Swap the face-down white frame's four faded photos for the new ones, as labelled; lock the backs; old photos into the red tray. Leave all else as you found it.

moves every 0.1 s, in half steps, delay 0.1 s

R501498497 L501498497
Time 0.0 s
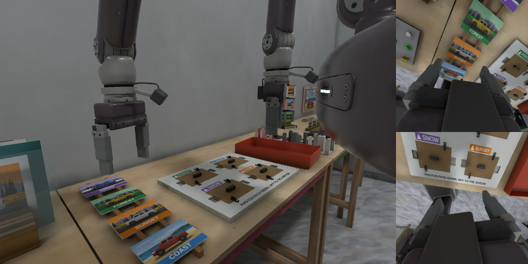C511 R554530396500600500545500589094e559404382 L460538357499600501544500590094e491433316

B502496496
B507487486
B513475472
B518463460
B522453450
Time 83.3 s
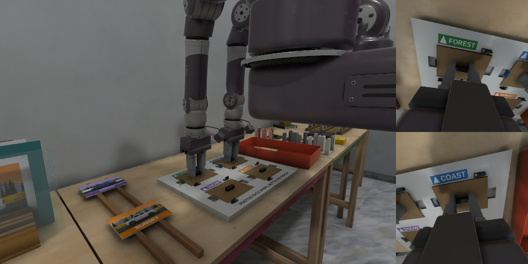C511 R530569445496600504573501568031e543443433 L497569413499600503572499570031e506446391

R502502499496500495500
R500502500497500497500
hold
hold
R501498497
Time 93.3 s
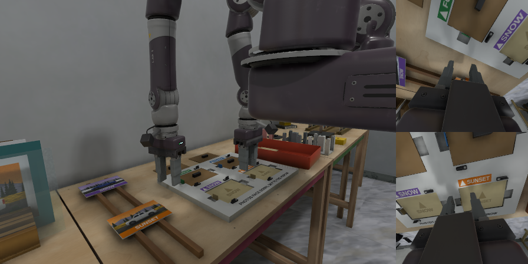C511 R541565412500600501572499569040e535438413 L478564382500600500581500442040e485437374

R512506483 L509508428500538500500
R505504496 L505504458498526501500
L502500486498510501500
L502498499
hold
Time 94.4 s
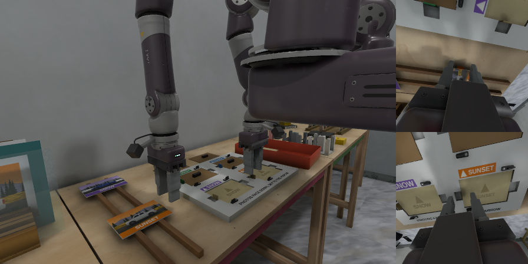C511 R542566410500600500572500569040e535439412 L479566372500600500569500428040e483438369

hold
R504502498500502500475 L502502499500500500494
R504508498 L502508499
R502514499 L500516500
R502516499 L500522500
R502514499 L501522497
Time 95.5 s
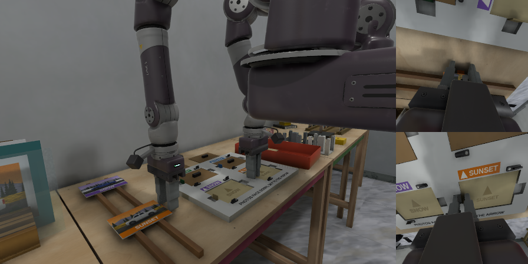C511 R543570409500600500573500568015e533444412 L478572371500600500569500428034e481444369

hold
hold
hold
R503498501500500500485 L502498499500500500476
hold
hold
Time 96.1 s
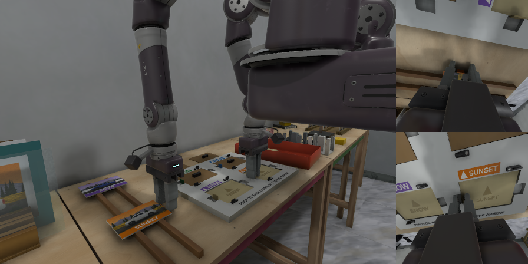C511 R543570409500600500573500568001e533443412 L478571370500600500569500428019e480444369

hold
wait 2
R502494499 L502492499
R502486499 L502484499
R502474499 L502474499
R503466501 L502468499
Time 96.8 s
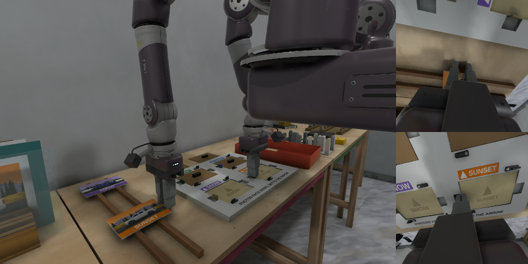C511 R543568409500600500573500568001e534440412 L478569370500600500569500428018e481441368

R509468509 L502478499
R514470522 L502492499
R524460546
R535452566
R546458580500498500500
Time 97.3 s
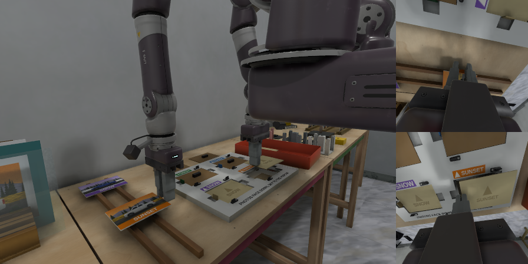C511 R546558417500600500573500568001e543430421 L478566370500600500569500428018e482439367

R548472590500494500500
R551486596500494500500
R551496597502494499500
R551500597502492499500
R550500598502492499500
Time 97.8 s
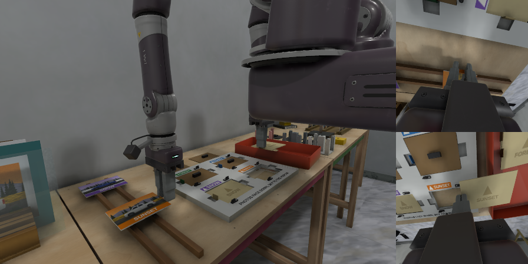C511 R560553442500600499569501572001e564426441 L478566370500600500569500428018e482439367

R547506593502494499500
R541518585500496500500
R530538565
R520556544501498502500
R510560522
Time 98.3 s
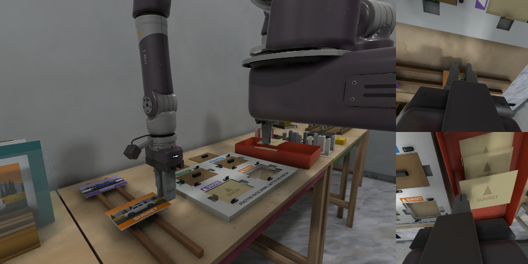C511 R571560463500600499566501575001e575435453 L478566371500600500569500428018e482439367

R505552506e496552526 Le502500499
R502534499
R501516497
hold
hold
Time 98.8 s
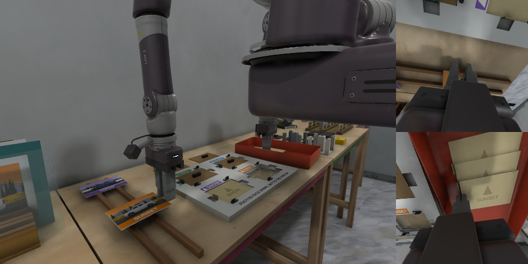C511 R572570465500600500566500575001e575443456 L478566371500600500569500428018e482439367

hold
hold
R499500498
hold
R499498498
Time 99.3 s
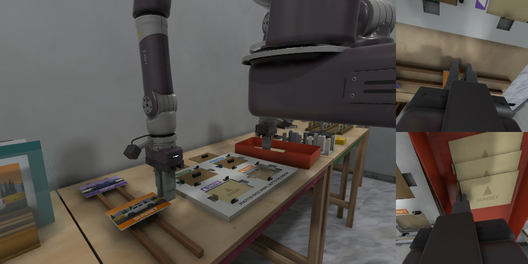C511 R572570465500600500566500575001e575443455 L478566371500600500569500428018e482439367

hold
hold
hold
R501498497500500500514
hold
hold
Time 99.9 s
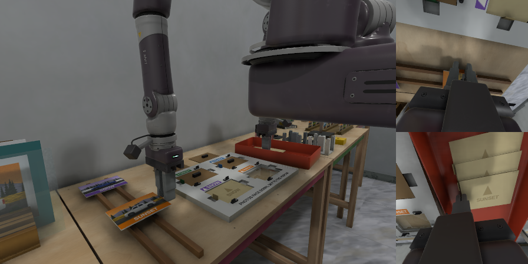C511 R572570465500600500566500575015e575443455 L478566371500600500569500428018e482439367

hold
R500490500 L501492502504500505500
R496476502 L501482506513500514500
R494458501507500501500 L502470510521500521500
R488442499519500507500 L506456513525500526500
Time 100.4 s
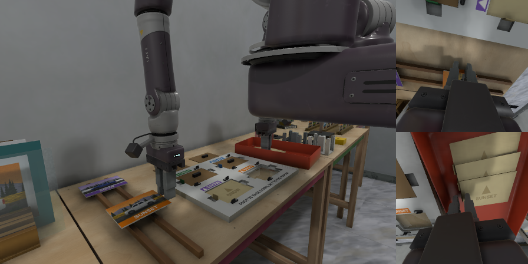C511 R571566466500600500566500575015e575438454 L478563372493600506569509428018e484435366

R481432491527500512500 L508448516528500527500
R474430477532500516500 L507444519530502526500
R465434468531500519500 L509444520530502513500
R458440462529500520500 L515444519526504490500
R452444458514498522500 L522446519522506472500
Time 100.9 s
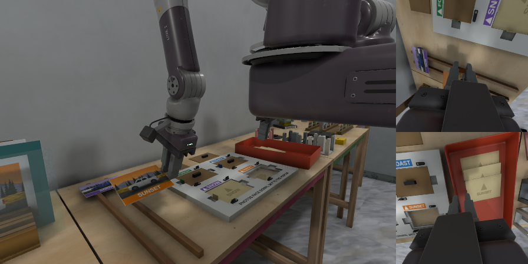C511 R564549461487596526567489574015e571423442 L481549377476592531564539434018e490425361

R449448451490498522500 L522446519523508468500
R447452447474496521500 L525448521523510468500
R449450446469496519500 L530454526522510466500
R449450446467496519500 L535460532522508466500
R451450446467494519500 L537466538524508467500
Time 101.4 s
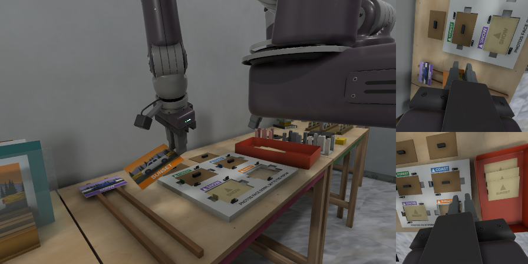C511 R550535448469594514566511575015e571410433 L487536383505587550570532436018e485416353

R451450446467494519500 L541468541524508467500
R453450447465494520500e508478483 L541466541522508466500
R454452448465496520500e510486484 L540466539522508466500
R459454453467496519500e508492490 L538468535523508468500
R460456457467494519500e504498498 L536470534524508467500
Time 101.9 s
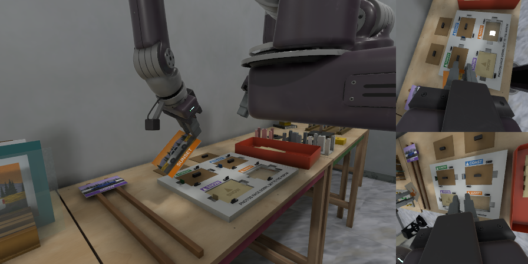C511 R536521434453587485558543569015e573403429 L498527394534569564574523437018e481418355

R461462458467494519500 L531472534524508467500
R465468461467496519500 L529472531523508468500
R466476465467496519500 L528474527523508469500
R470484468468496521500 L524474524523508469500
R471492469468496521500 L523476522523508468500
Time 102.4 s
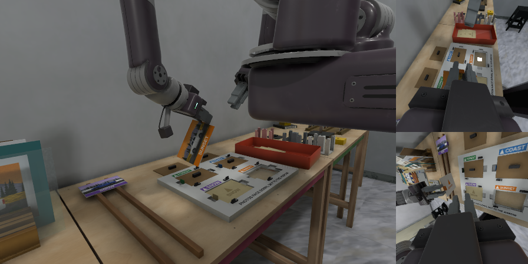C511 R526513424440569459545571555015e571407432 L507519403555541573575515435018e476428359

R474498472468496521500 L520478519523508468500
R478500475467496519500 L518478516523506468500
R482498480467496519500 L517478514523506468500
R485496483468496521500 L514480511523508468500
R490496487472496520500 L512482508523508468500
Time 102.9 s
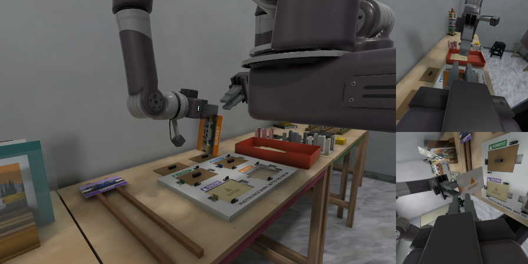C511 R520512417432542440528591531015e565422443 L511513408568507573573506432018e473442365

R493496490478498514500 L510484507523506468500
R493498490484500509500 L508486503520506471500
R489502485 L504488500518504476500
R485504481 L503492501512504483500
R483504482
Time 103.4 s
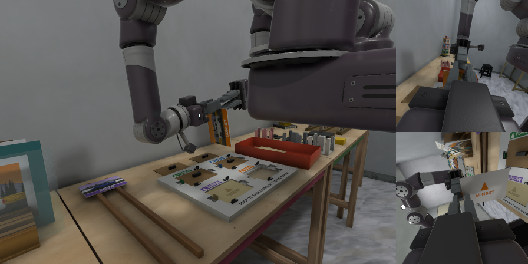C511 R517513414430526434519597518015e561429445 L513510409570476567569500428018e473456370

R487504486
hold
hold
hold
hold
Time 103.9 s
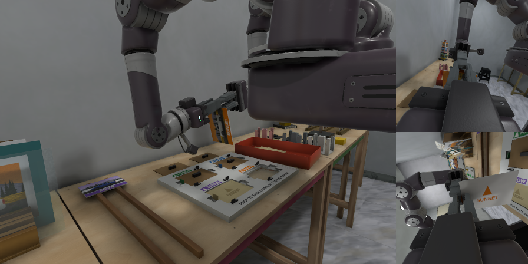C511 R515513412430526434519597518015e560430444 L513510409570474566569500427018e473456370

R501498497500498500485
hold
R501498497500500500500
hold
hold
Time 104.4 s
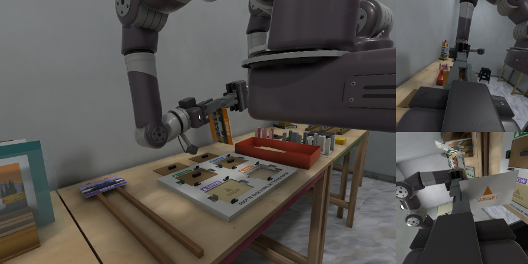C511 R515513411430526433519597518001e559430444 L513510409570474566569500427018e473456370

hold
L501498497500500500516
hold
hold
L502500499
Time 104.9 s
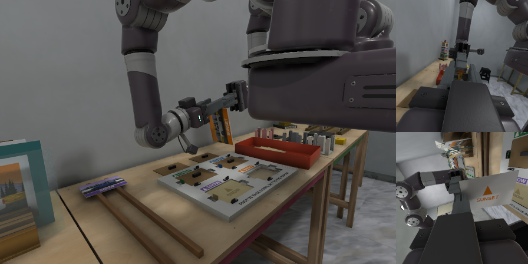C511 R515513411430526433519597518001e559430444 L513510409570474566569500427034e473456370

L501500497
L497500495
R502502499504502498500 L494502492498498505500
R503506501513502494500 L495504494492496512500
R503510501521504488500 L497506495488494521500
R503514503526506484500 L494508492484492527500
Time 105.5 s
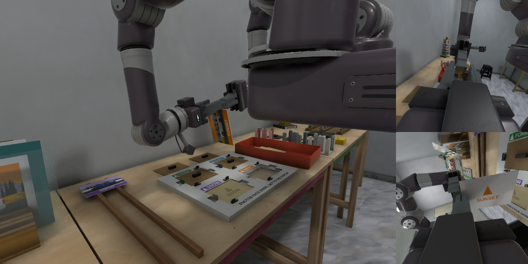C511 R515515412430534437524594525001e560426442 L512511408570484570571502429034e471452367

R504520505529508482500 L489512490481490531500
R507524506533508481500 L486514489479490532500
R509526505533506481500 L483516486480492533500
R511530506531506481500 L481516482482492533500
R514532507531508481500 L476518480481490531500
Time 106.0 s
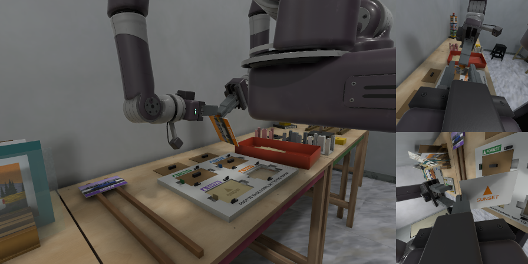C511 R516522414435561455541578548001e559417434 L507515405563516576575512435034e472437360

R516534506531508481500 L472522478479490532500
R517538503531508481500 L469524477479490532500
R521540502533506481500 L468524473479492532500
R525542502533506481500 L462528471480492533500
R526544504531508481500 L458530471480492533500
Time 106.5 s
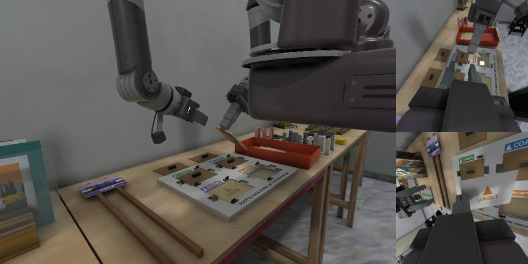C511 R521533415445581481556553564001e554416425 L498522398547547575576522439034e474426353

R528546503531508481500 L455530468479490532500e503476483
R529546502533508481500 L453530464479490532500e500478485
R531546501533508481500 L449534462479490532500
R535544499533508481500 L446536459479490532500
R540542495523506478500 L442536456480490533500
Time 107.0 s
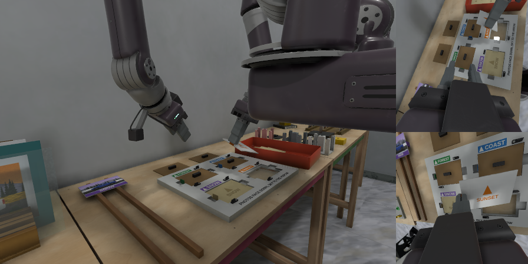C511 R529545415461592509568522570001e544424413 L484531389523570567573533441034e474422348

R542540490505502472500 L440536455480490533500
R542542485490502465500 L438538456479490532500
R540542486488502464500 L435538455479490532500
R535544486487500466500 L436536466480490533500
R530544488488500468500 L435534488478490534500
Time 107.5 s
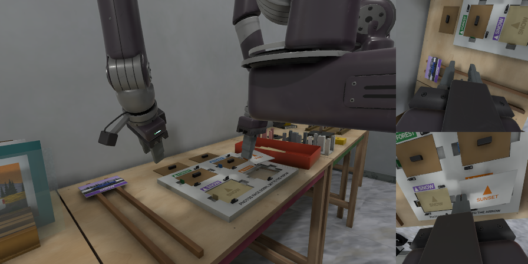C511 R539558411490599504572505569001e538431411 L467542377494584554568543440034e473424344

R523538492492500477500 L435534512478490534500
R515530495 L435532532478490534500
R510518498 L451522533484492527500
L478508519
R504500498
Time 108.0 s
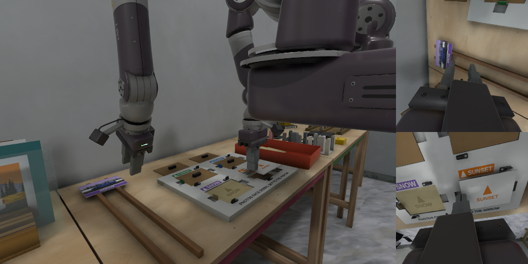C511 R542565410500600500573500569001e535438412 L453549382471587540561549438034e478430354

L500498500501498502500
hold
hold
hold
L503498501
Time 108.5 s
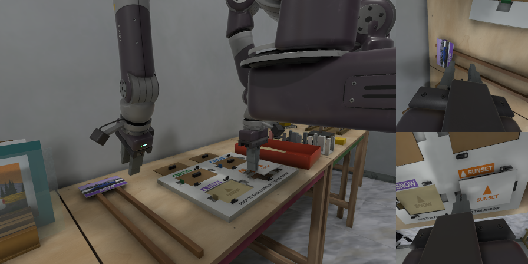C511 R542565410500600501573500569001e535438412 L453549382470587540561549438034e478430354

hold
R503498501 L503498501
hold
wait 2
R504510498501500502500 L475510518491496515500
R505518496503500505500 L449524537482494524500
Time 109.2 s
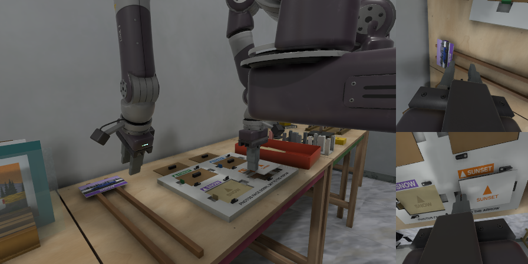C511 R542565410499600501573500569001e535439412 L452549383469587539561550438034e479431357

R504520498 L444532546478496506500
R502516499 L448534546476498482500
R500510496 L450534545476498471500
R501504493 L452532544477500469500
R502504495499500498500 L456530542477500469500
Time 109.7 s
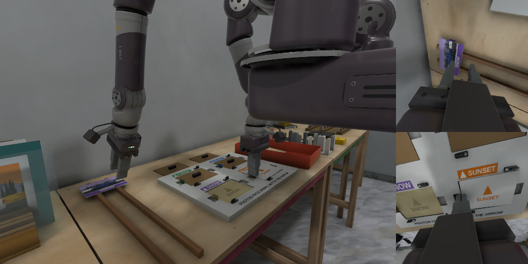C511 R543569409497600502573501569001e533443412 L437559395475595519565531431034e475443366

R501504497498500496500 L458526537476500471500
R502502499 L468520530479500472500
R503500501497500499500 L479514521483500477500
R503500501498500501500 L491506509490500487500
hold
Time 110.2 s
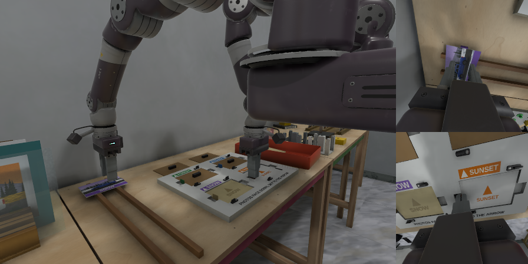C511 R543570409500600500573500569001e533443412 L428565403500600501569501428034e470463370

R502500499
hold
R502500499500500500513
hold
hold
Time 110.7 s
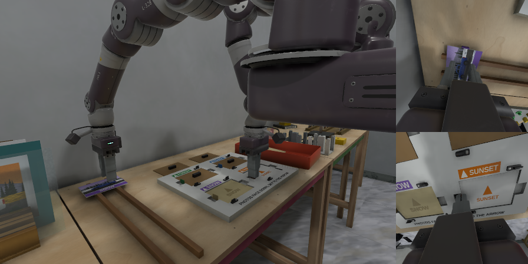C511 R543570409499600500573501569015e533444412 L428565403500600500569500428034e470463370

hold
R502496499
R502486499
R501478497499500498500
R494478492
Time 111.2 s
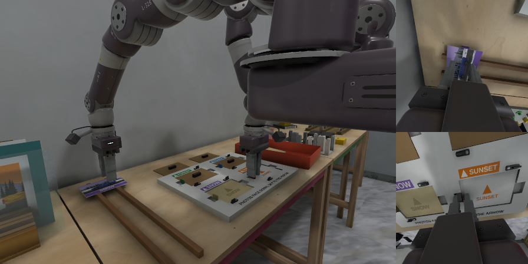C511 R543568409500600500573500569014e534441412 L428565403500600500569500428034e470463370

R483484482
R461488463
R441488443
R429492431
R422498426
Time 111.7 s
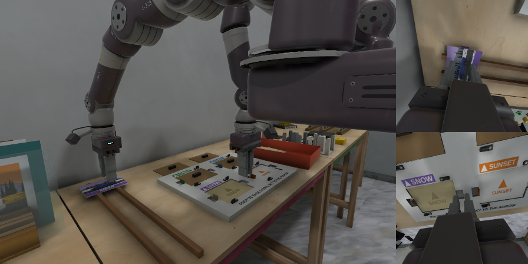C511 R530565397500600500573500569014e530437396 L428565403500600500569500428034e470463370

R418500423
R422502426
R437504439501500502500
R451506452
R471504471
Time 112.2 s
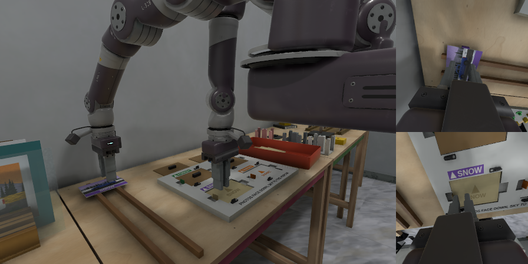C511 R511565380500600501573499569014e527440380 L428565403500600500569500428034e470463370

R491502489
hold
hold
hold
R502502499
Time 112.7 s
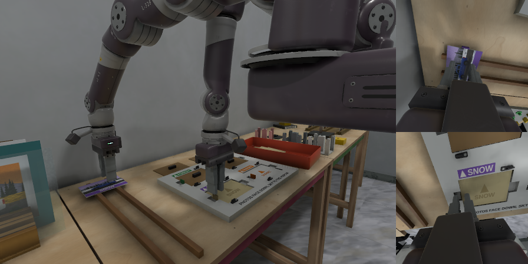C511 R509566378500600500573500569014e527440379 L428565403500600500569500428034e470463370

R501508497
R501512497
R501514497
R502514499
R503510501
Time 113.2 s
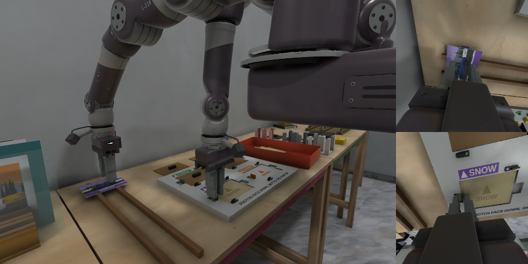C511 R509569378500600500573500569014e526444378 L428565403500600500569500428034e470463370

hold
R502500499
hold
hold
R503498501499500498486
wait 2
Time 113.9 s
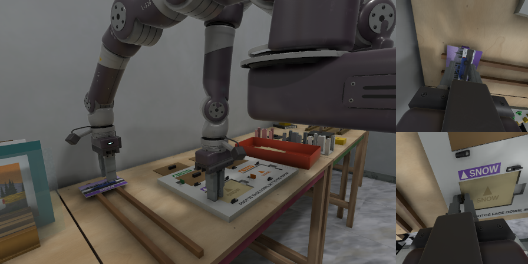C511 R509570378501600500573500569001e525444379 L428565403500600500569500428034e470463370

hold
hold
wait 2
R502492499
R502486499
R502474499
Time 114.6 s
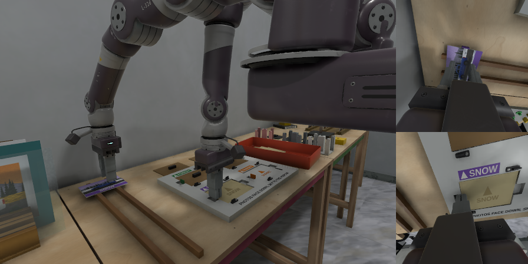C511 R509569378501600500573500569001e526443379 L428565403500600500569500428034e470463370

R505466502
R514472511
R525482526
R541482547
R558476568
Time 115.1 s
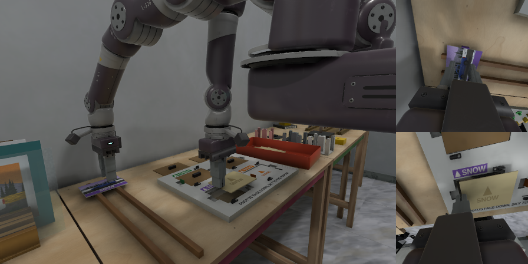C511 R514562383500600500573500569001e528436383 L428565403500600500569500428034e470463370

R567472579
R573472583
R573472583
R571474584500500500500
R571480584500498500500
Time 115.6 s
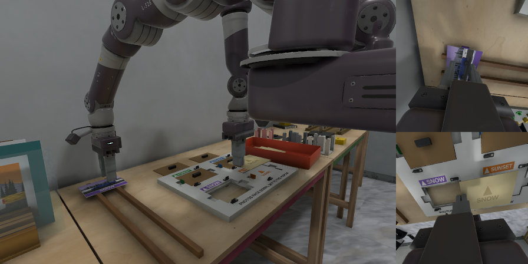C511 R532555406500600499573501569001e536428404 L428565403500600500569500428034e470463370

R574486585 L504498500
R574492585502496499500 L509498505
R572496586502496499500 L519498513
R572500586502496499500 L533498524
R573500587502494499500 L543498535
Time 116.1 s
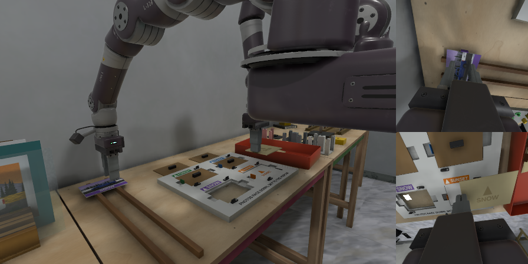C511 R552553429500600499570501571001e552426429 L432566406500600500569500428034e472462372

R573500587502494499500 L541500536
R572500586502496499500 L536504530
R570502585502496499500 L524512518
R567506579502496499500 L510516508
R556522569502496499500 L503518501
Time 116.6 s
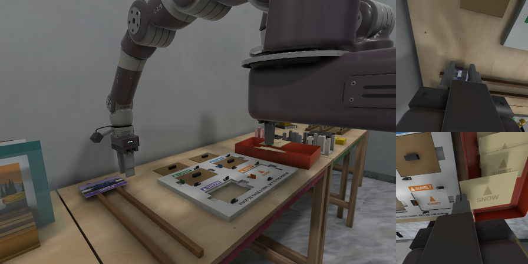C511 R572554452500600499567501574001e574427447 L439568413500600500569500428034e476464377

R543540555 L501518497
R526554537 L499512498
R511560519 L499506498
R502548508 L497502495
R501530502 L497500493
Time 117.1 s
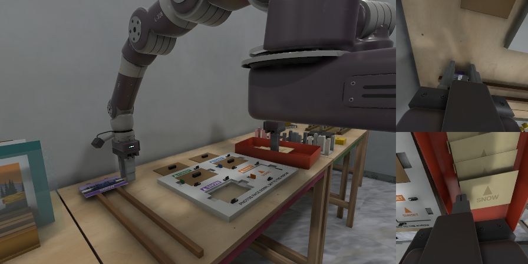C511 R579568460500600499566501575001e580441454 L439571413500600500569500428034e476467377

R500512500 L497498493
R500502500 L497498493
R499500498
hold
hold
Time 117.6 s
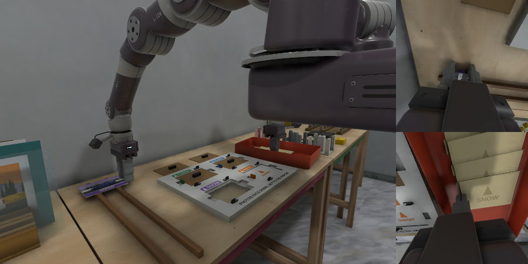C511 R579570460500600500566500575001e580443455 L438571412500600500569500428034e475467376

hold
hold
hold
R500496496 L500496496
hold
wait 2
